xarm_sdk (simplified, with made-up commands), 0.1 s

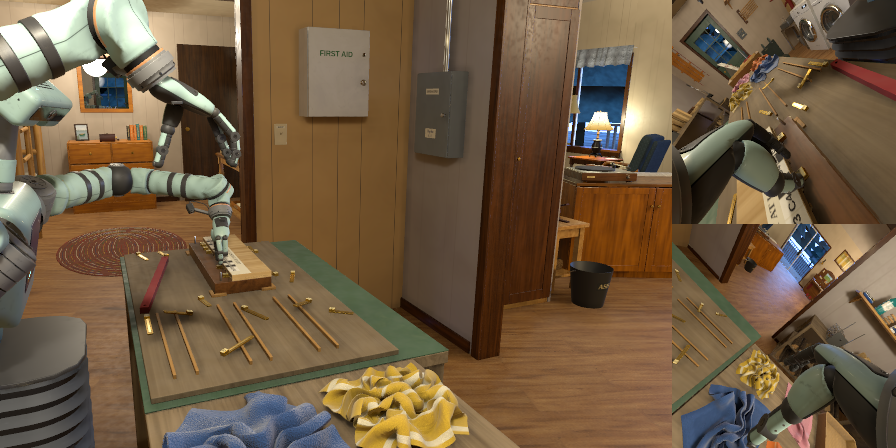R 379 -411 421, 0 0 -100, 100 0 0, 81, tips 13 -10 103, 18 89 104, 3 90 105. L 533 242 76, -5 0 -100, 0 100 0, 14, tips 13 -20 105, 13 -58 106, 5 -36 61. Base. Camera 258 -1178 506, 39 89 -23, 92 -40 1
right.set_servo_cartesian([379.0, -411.4, 420.9, -179.8, -0.1, 89.9])
right.set_gripper_position(850)
right.move_thumb(12.6, -10.3, 103.3)
right.move_index(17.8, 89.0, 104.3)
right.move_middle(3.4, 89.6, 105.3)
left.set_servo_cartesian([532.7, 241.6, 75.6, 180.0, -2.9, -179.9])
left.set_gripper_position(150)
left.move_thumb(12.8, -20.2, 104.9)
left.move_index(13.3, -57.7, 105.9)
left.move_middle(5.3, -36.3, 60.9)
base.move(0.0, 0.0, 0.0)

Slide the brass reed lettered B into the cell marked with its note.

right.set_servo_cartesian([378.9, -411.4, 421.1, -179.8, -0.1, 89.9])
left.set_servo_cartesian([554.0, 211.0, 98.9, 180.0, -1.1, -175.3])
left.set_gripper_position(144)
left.move_thumb(12.8, -20.8, 104.9)
left.move_index(13.2, -57.2, 105.9)
left.move_middle(5.2, -36.3, 61.8)
base.move(0.0, 0.2, 0.0)
